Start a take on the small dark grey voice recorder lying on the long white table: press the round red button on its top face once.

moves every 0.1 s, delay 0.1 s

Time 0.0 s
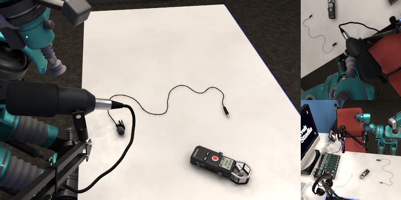C542 R464568347525597504478510403040e401558310

hold
R500498500
R499492500e501493499
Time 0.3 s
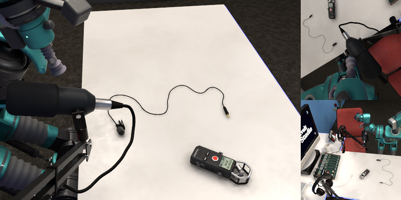C542 R464568347525597504478510403040e402558310

R499484500e501486497
R499477500500500499500e501480498
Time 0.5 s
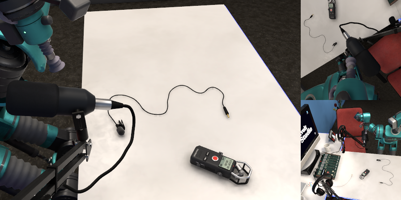C542 R464566347525597504478510403040e402556310

R500473500e501477499
R500474500e502477500
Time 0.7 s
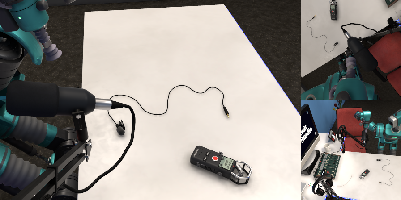C542 R464560347526597504478510403040e402552310

R500479500e501480499
R500482500e500481498
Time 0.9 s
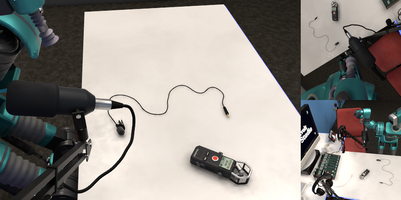C542 R464554347526597504478510403040e402547310

R500480500e500479498
R500479500e501478498
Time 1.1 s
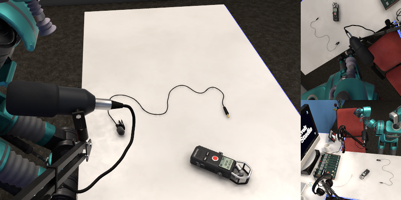C542 R464549347526597504478510403040e402540309

R501481500e501479498
R501487500e502482497
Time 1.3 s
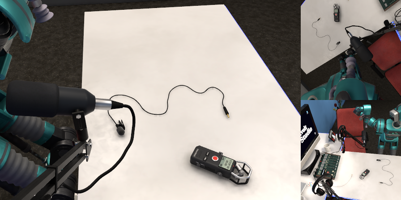C542 R464545347526597504478510403040e403535309

R501495500500500501500e503491497
hold
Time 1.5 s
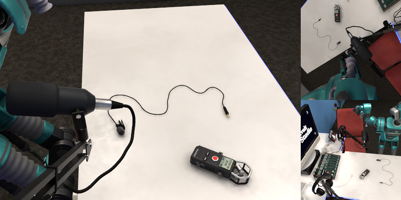C542 R464543347525597504478510403040e403533308

hold
R500499500
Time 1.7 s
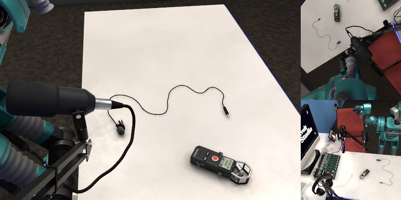C542 R464544347525597504478510403040e403533308

hold
R501500500
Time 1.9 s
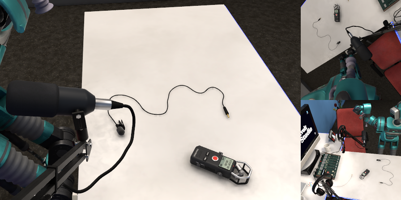C542 R464544347525597504478510403040e403533308

R507506502498500498500
R516515504496500496500
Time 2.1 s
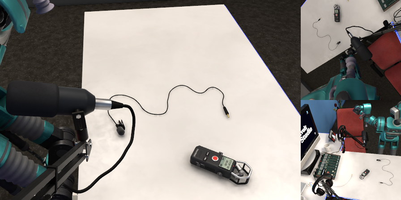C542 R465544347525597504478509403040e403533308

R527524506495499494500
R534530508494499493500
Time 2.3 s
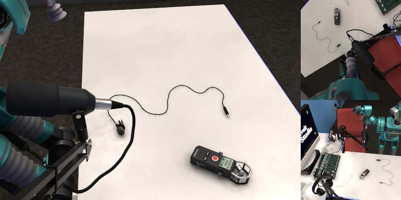C542 R469548348528596500479506402040e405532308

R536533509493500492500
R535534509494499492500
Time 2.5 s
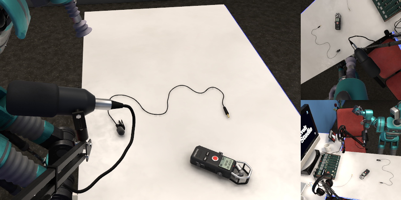C542 R477555349533594495479502402040e409531307

R535535509496499492500
R535536510497499492500
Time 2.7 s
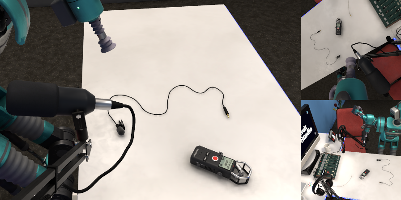C542 R485563351538592491480499402040e415529308

R534536511497498493500
R533536511498498494500
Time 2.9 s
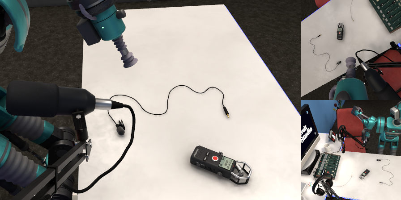C542 R493571353543590489481498402040e421528308

R534536512500499494500
R534537512501499495500
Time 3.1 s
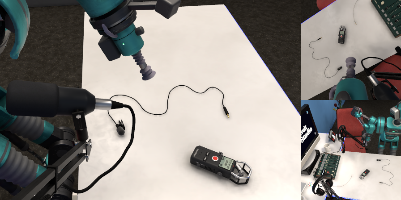C542 R500579356547588489482497402040e429526310

R532538512501499496500
R531538511501500497500
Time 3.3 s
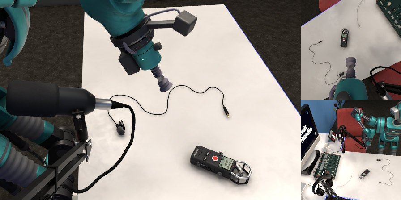C542 R509589359550586490483498401040e443523315

R530540510502500498500
R528542508502501498500
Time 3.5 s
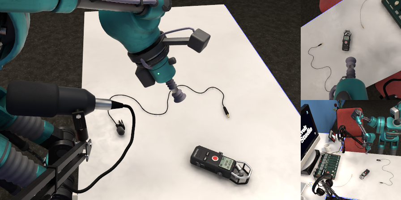C542 R514596360550586490483499402040e448523317

R527543506503502499500
R526543505503502499500
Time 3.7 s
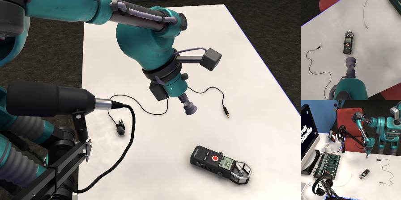C542 R522608362551586491481501402040e462527323

R523544503504503498500
R521544502505504498500
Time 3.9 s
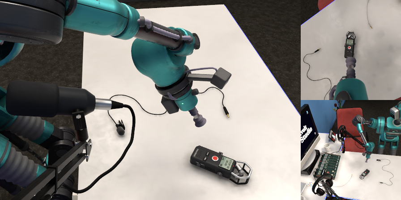C542 R526615363551586492480503402040e466529325

R517538501504503499500
R512528500503502499500
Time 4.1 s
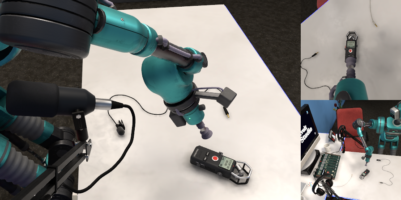C542 R530625363552585493477506403040e472535328

R506515499502502499500
hold
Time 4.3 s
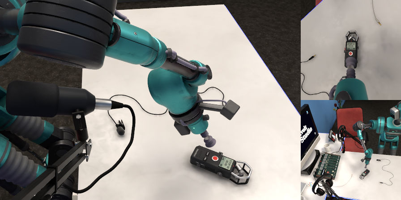C542 R532630363552585494476508403040e476539329

hold
hold
R506510503e505512500
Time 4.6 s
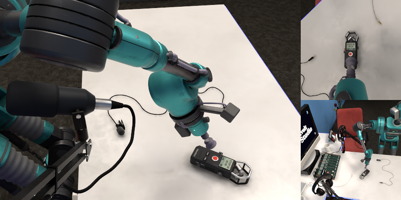C542 R532630363552585494475509403040e476540329

R511520505e511522504
R512523504e511522505
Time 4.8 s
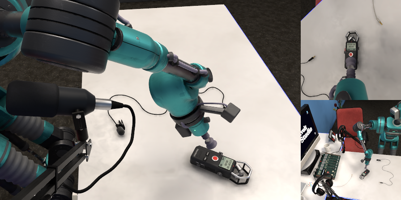C542 R533632363552585494475509403040e477542330

R511519502e508520503
R509513501e505514502
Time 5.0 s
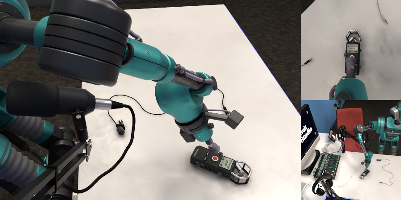C542 R536637364552585494475508403040e480547331

R506511500
R505508500
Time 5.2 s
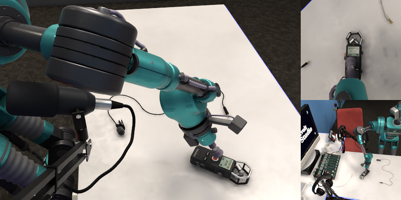C542 R538640364552585494475509403040e481550331

R504506499
R503505499
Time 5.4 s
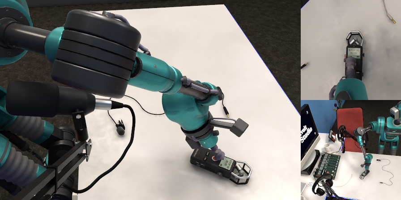C542 R539642364552585494475509403040e482552332

R502504500
hold
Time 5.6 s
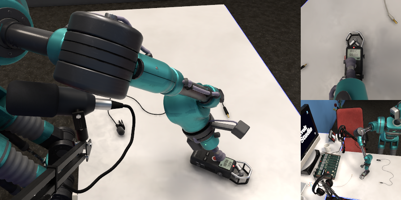C542 R540643364552585494475509403040e483553333

hold
hold
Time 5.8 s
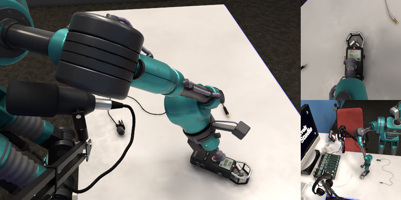C542 R540644364552585494475509403040e483553333

R496495499
R491487499
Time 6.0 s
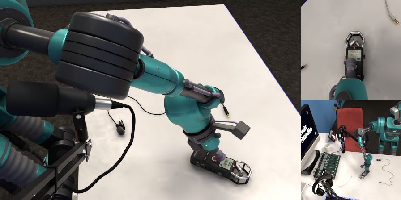C542 R539643364552585494475509403040e482552332

R486479500
R482472501
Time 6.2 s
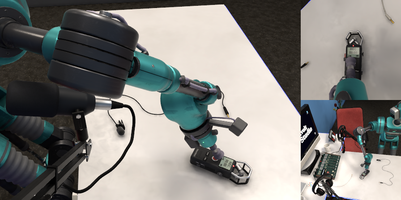C542 R537640364552585494475509403040e481551331

R480469502
R481469502
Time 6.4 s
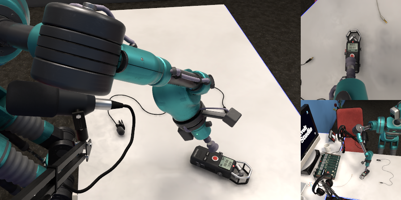C542 R532631365553585494475509403040e476545326

R485476501
R490484501
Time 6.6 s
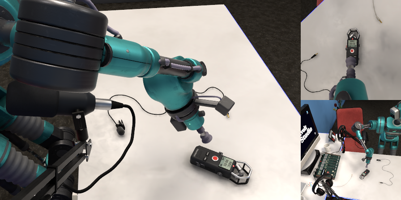C542 R529626365553585494475509403040e474544325

R496492501
hold
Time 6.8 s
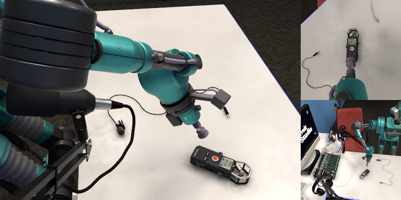C542 R527624365553585494475509403040e471542323

R500500500
hold
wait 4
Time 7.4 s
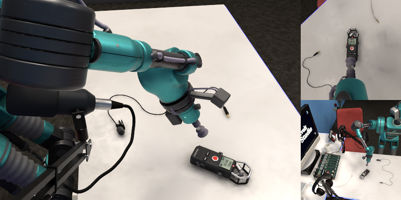C542 R527623365552585494475509403040e471541323

hold
hold
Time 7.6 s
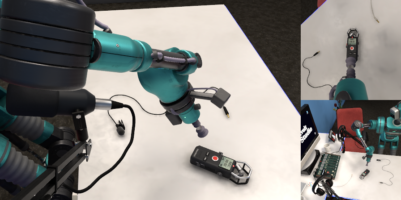C542 R527624365552585494475509403040e471541323

hold
hold
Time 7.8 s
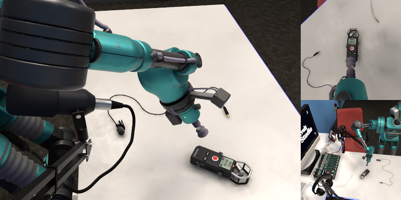C542 R527624365552585494475509403040e471541323

hold
hold
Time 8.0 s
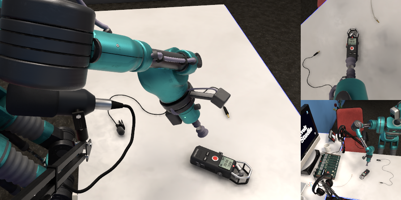C542 R527624365552585494475509403040e471541323

hold
hold
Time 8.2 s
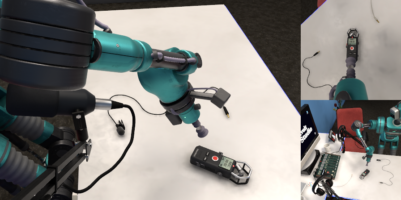C542 R527624365552585494475509403040e471541323

done
